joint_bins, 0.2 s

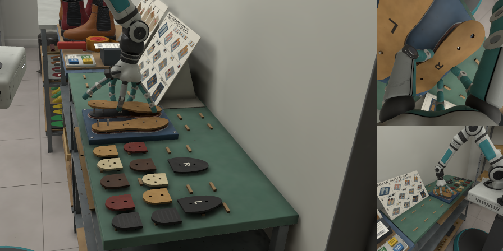R joints -20 30 116 4 44 -70, 458 161 59, -18 -1 -98, 6 100 -2, 67, tips 0 -35 147, 112 -37 129, 19 28 147, -33 45 147, -112 -37 129. Torso joints 719. Base. Camera 393 -1233 641, 19 89 -42, 98 -18 8

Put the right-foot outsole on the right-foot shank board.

128 126 132 129 121 127 85 128 128 128 128 128 128 128 128 128 128 128 128 128 128 128 128 128 128 128
